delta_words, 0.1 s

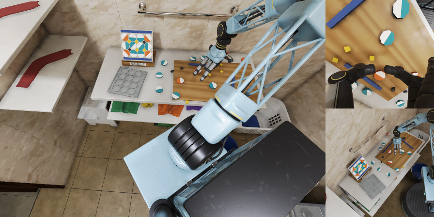R 320 762 714, -4 100 -3, -78 -5 -63, 20, tips 0 -23 158, 30 125 157, 0 20 160, -30 125 157. Camera 853, 0 88 48, 100 0 0

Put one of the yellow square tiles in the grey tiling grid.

R right 2 down 8 away 3 tipaway 0 open 1t500500500i500501500m500500500r500501500
